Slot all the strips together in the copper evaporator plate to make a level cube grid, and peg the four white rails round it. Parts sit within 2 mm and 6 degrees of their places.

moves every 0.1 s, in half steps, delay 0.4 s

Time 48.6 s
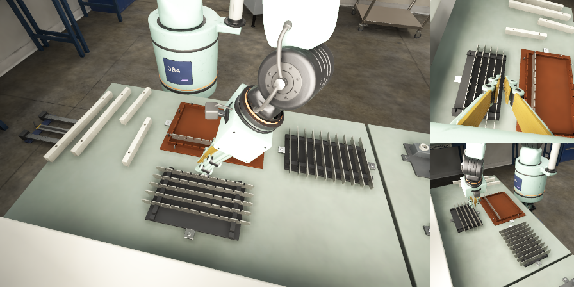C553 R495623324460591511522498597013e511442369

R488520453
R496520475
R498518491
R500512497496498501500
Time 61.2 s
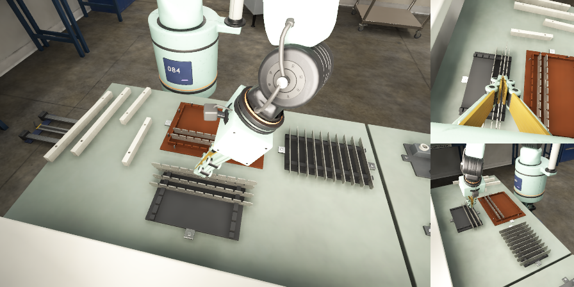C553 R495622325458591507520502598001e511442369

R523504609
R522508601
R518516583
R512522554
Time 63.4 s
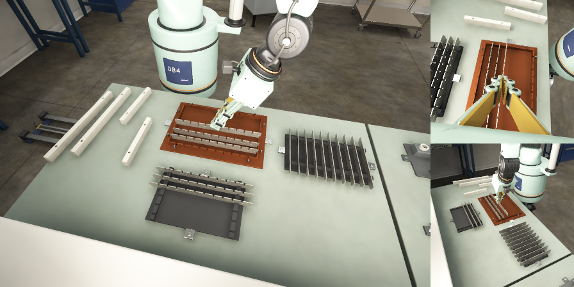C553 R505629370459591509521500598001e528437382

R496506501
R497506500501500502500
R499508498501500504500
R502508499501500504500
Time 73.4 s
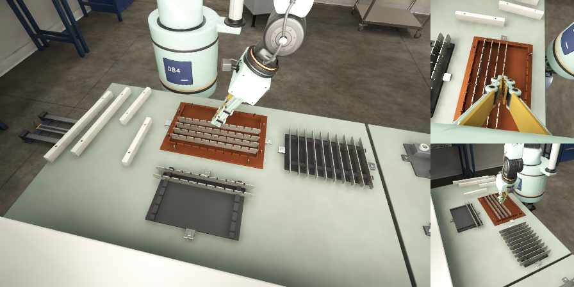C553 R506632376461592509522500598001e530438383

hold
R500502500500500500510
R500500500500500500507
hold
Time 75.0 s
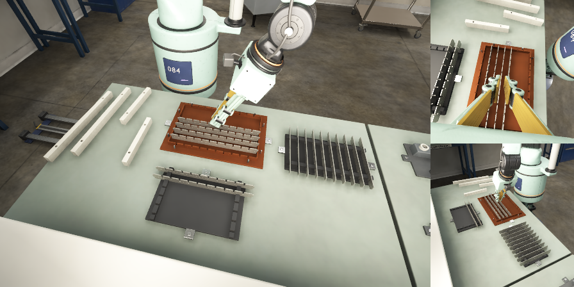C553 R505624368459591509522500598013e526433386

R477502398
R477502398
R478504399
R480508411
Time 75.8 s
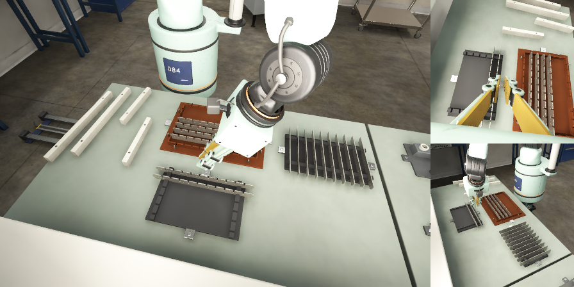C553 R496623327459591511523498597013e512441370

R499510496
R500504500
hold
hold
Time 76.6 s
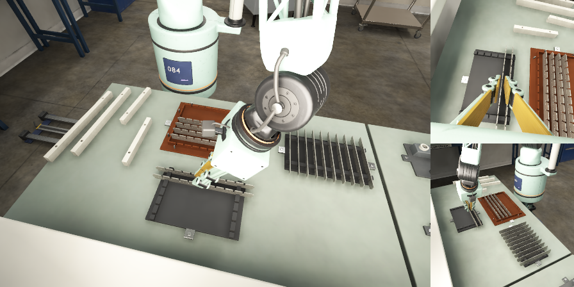C553 R494628319459591509522500598013e511447364

R500524500
R500522500
hold
R500504500
hold
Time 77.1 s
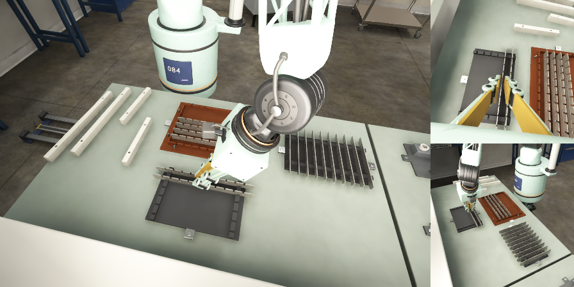C553 R494630319459591509522500598013e511449363

R500500500500498500487
hold
R500500500500500500500
R500500500
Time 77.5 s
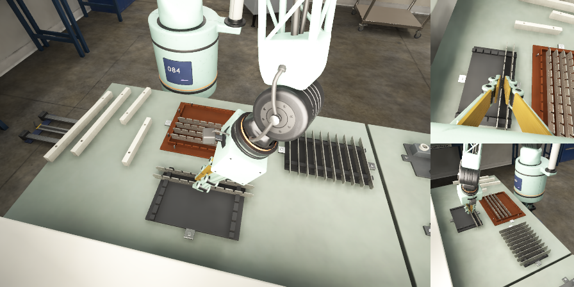C553 R494633319458591509522500598013e512451361

hold
hold
hold
hold
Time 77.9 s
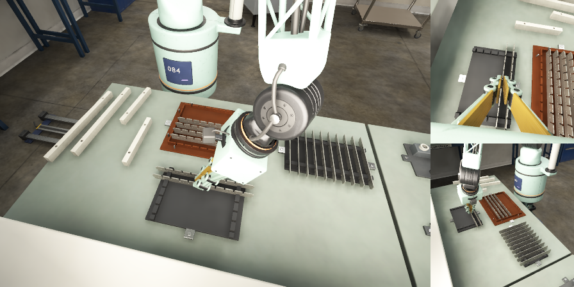C553 R494633319458591509521500598002e512451361

R500480500
R501460504
R508446529
R513450558
R519466585
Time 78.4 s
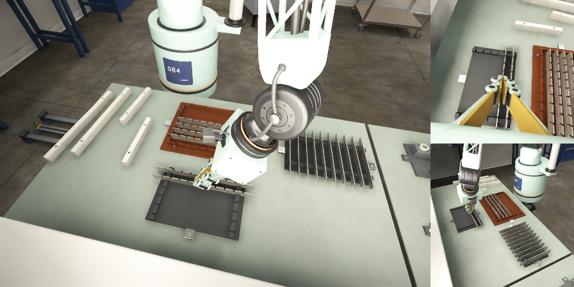C553 R494633319458591509521500598001e512451361

R522486601
R525500608
R525500611
R525500611
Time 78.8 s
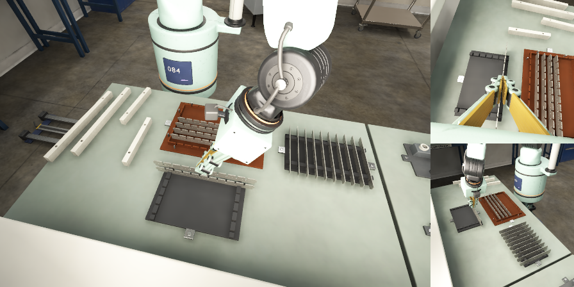C553 R496623327459591507521501598001e511442369

R523500609
R525500611
R524504607
R522510598
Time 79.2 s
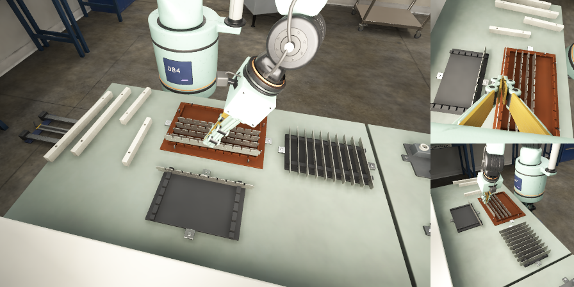C553 R500622347458591507520502598001e518435379

R518516583
R511522555
R505524529
R502520509
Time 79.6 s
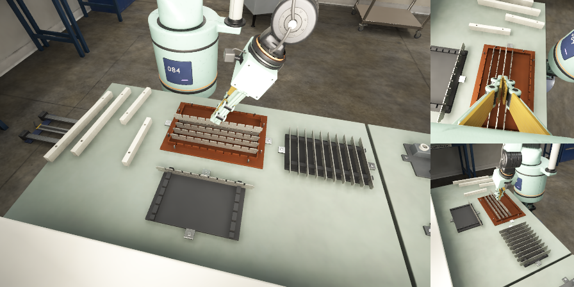C553 R506622372458590506520502598001e526431389

R501512502
R502506499
R502504499
R500504500
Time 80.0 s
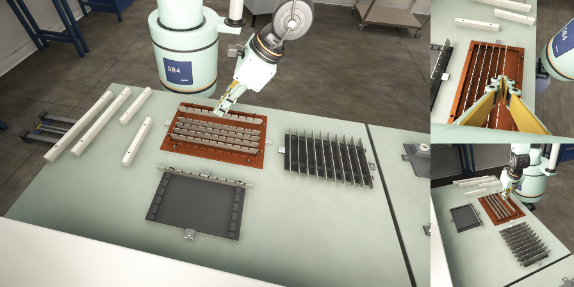C553 R508627382458590508521501598001e533433391

hold
hold
hold
hold
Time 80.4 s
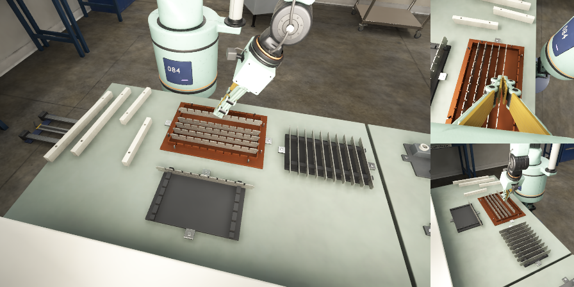C553 R508628382459591509521500598001e533435389

R502502499
R502504499499502498500
R502506499500502497500
R500508500499500496500
R500508500
R500508500
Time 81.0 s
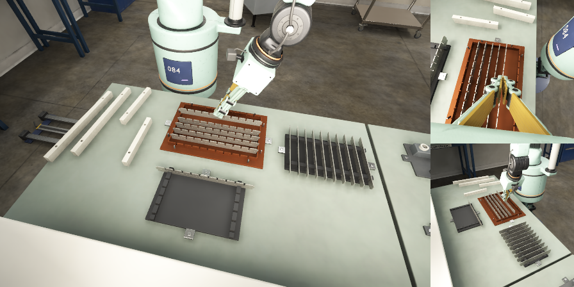C553 R508628382459591509521500598001e533435389

R497508500500500497500
R496508501
R494508502500500500500
R498508501500500503500
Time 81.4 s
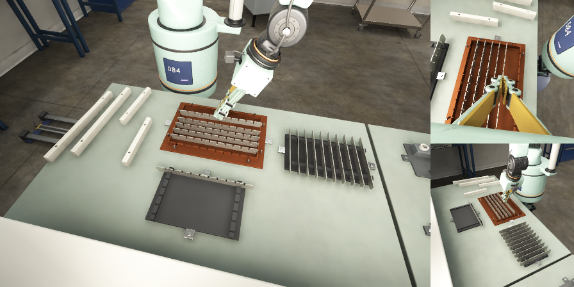C553 R508630382461592509522500598001e533436387

R500508500501500504500
R503508500501500504500
R503506500500500503500
hold
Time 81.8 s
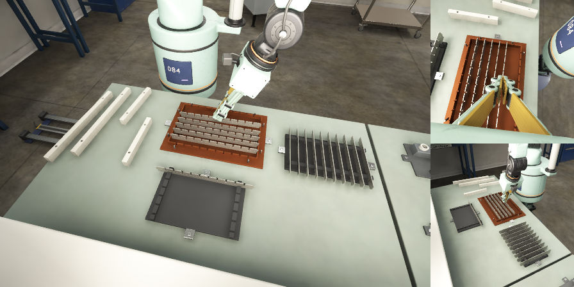C553 R508632382461592509522500598001e533437386

hold
hold
R500502497500500500510
R500502497500500500507
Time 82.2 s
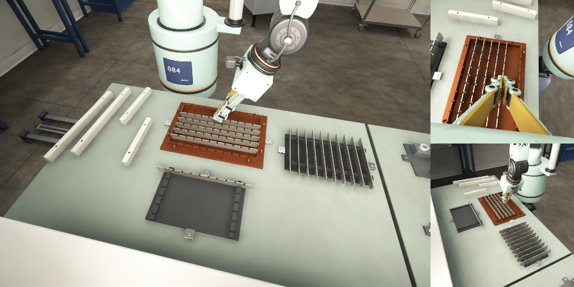C553 R508633382458591509522500598001e536440385

R500500500
R500500500
hold
hold
hold
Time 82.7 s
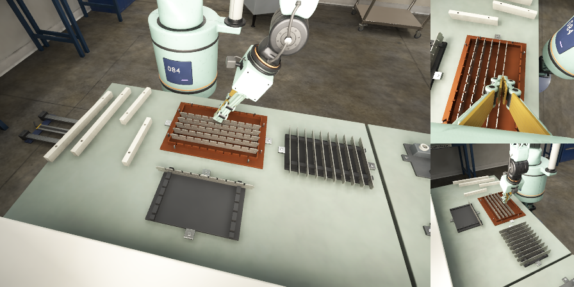C553 R508633382458590509522500598002e536440385

hold
hold
R500482500
R499464496
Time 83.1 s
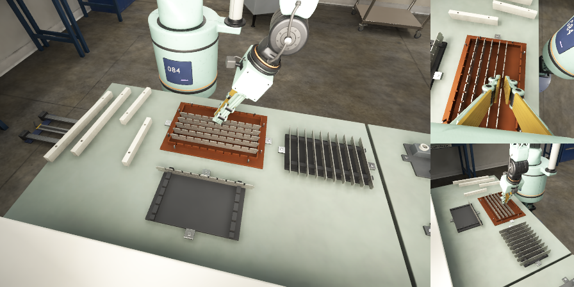C553 R508633382459591509522500598013e536440385

R494452474
R488456446
R482470423
R478486408
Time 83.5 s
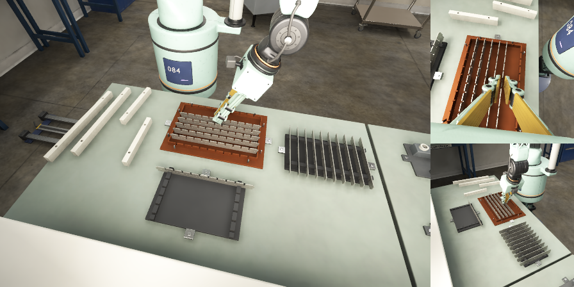C553 R508633382458590509522500598013e535439386

R476498399
R476500396
R477500398
R477502398
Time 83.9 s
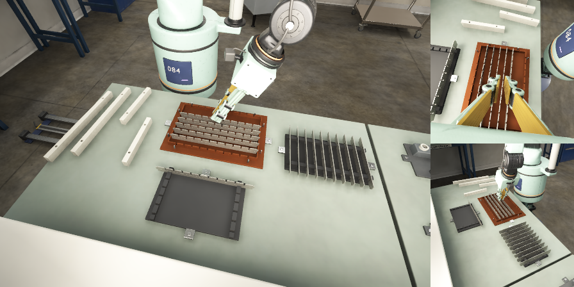C553 R506623373459591509522500598013e526432388

R477502401
R478504402
R480508411496496501500
R481514425
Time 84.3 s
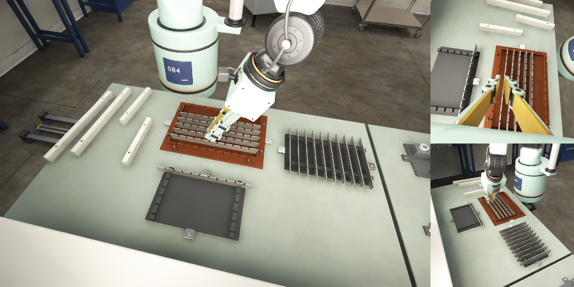C553 R501623351459591511523498597013e518436379

R488518453
R494522477
R497516493
R499512498
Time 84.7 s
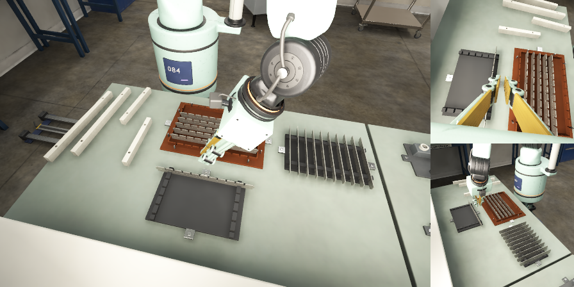C553 R497624332459591511522498597013e513441371

hold
hold
hold
hold
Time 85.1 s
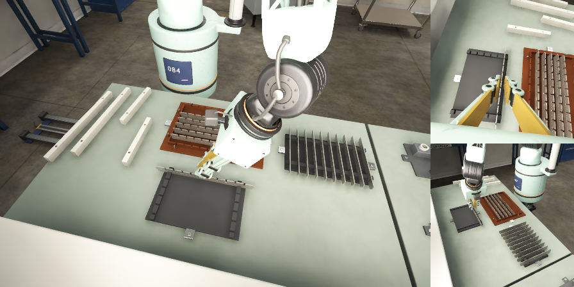C553 R495627325459591510522499598013e512445366

R500512500
R499522498
R499526498
R500520500
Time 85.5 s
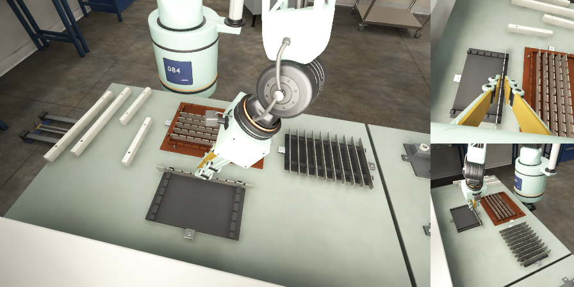C553 R495628325459591509521500598013e512445366

R500512500
hold
hold
R502498499500500500487
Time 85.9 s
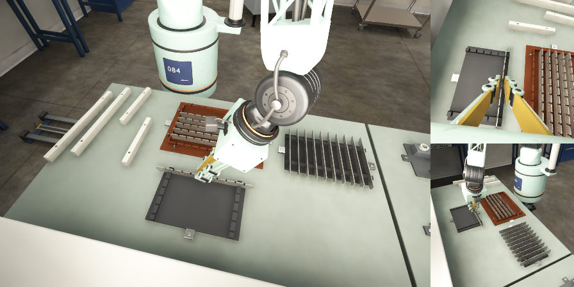C553 R495632325459591509521500598013e513448364

R502500499
hold
hold
hold
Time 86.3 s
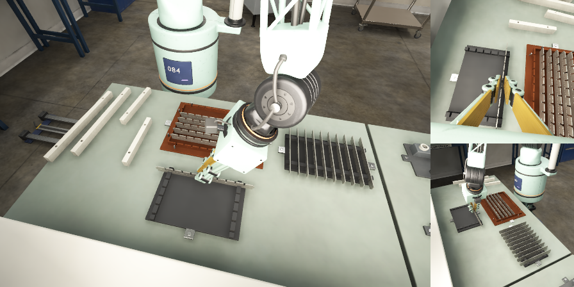C553 R495633325459591509521500598013e513449363

hold
R500480500
R501458504
R505446529
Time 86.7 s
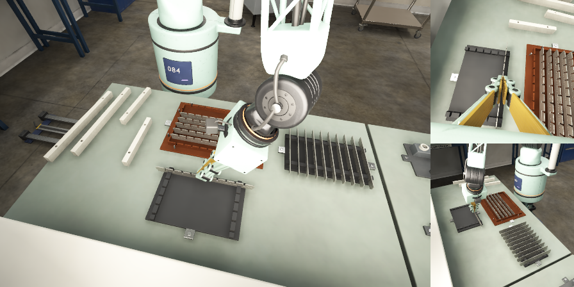C553 R495633325459591509521500598001e513449363

R512450557
R519468587
R524484604
R526498610
